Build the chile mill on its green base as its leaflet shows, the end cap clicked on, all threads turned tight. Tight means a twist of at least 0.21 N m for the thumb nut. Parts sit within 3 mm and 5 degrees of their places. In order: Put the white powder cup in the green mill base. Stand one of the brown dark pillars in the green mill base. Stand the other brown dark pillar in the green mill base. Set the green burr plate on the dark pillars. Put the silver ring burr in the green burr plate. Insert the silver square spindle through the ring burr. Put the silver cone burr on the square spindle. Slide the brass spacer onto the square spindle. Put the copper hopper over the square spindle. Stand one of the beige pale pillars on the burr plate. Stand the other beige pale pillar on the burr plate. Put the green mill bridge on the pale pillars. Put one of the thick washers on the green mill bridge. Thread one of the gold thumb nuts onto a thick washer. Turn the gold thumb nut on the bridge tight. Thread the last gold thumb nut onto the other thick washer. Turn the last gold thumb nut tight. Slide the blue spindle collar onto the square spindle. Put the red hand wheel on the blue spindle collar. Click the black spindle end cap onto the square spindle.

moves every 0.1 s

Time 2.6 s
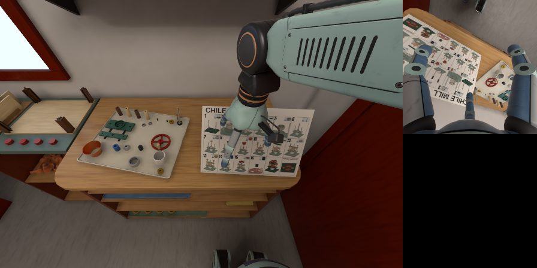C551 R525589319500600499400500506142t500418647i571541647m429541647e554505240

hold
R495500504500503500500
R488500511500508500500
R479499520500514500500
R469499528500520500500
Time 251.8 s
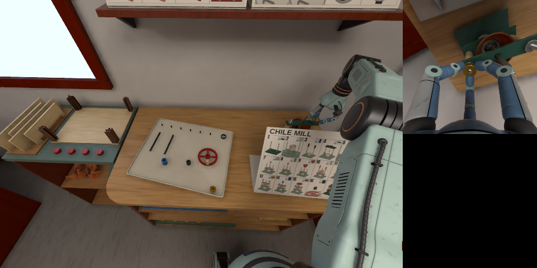C551 R635632384497600499436499577021t500481646i517509645m485509645e594560309

R499499500498555500500
R499499500498555500500
R499499500499555500500
R499499500499555500500
R499499500499555500500
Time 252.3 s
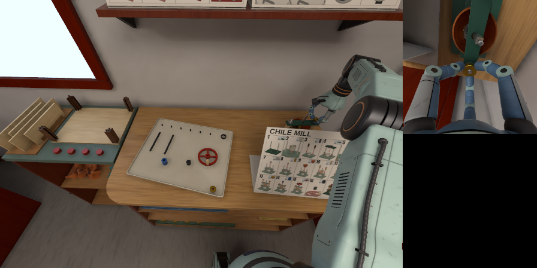C551 R635633384497600499544502590021t500481646i517509645m484509645e594560309

R499499500499555500500
R499499500499555500500
R500499500499555500500
R500499501499555500500
R499499501499554500500
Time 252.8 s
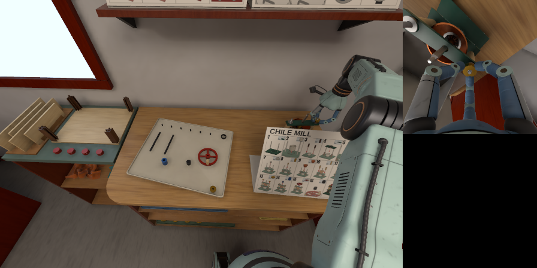C551 R635633384497600499600503508021t500481646i516509645m484509645e594560309

R499499500499554500500
R500499500499555500500
R500499500499556500500
R500499500499556500500i486495493m512490493
R500499500499555500500
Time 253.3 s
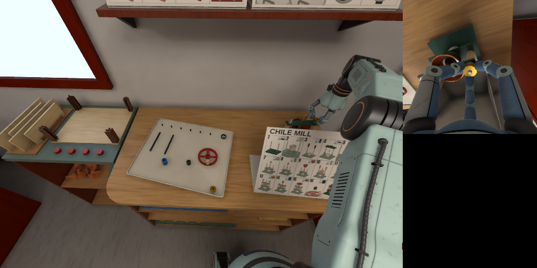C551 R635633384497600499557501418021t500481646i516509645m484509645e594560309

R500499500499554500500
R499499500499554500500
R499499500499551500500
R500499500499532500500
hold
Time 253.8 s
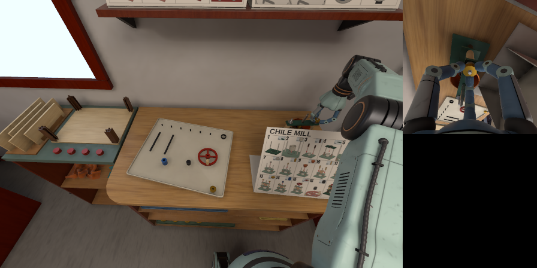C551 R635633384497600500472499404021t500481646i516510645m484509646e594560309

hold
R499499500500500500500
hold
Rt500508496i490495495m509493495
R500497500t500503499i496498499m503498499
R500495500500496500500t500499500i501501500m499501500
R500494500501475500500t500497500i502502500m497501500
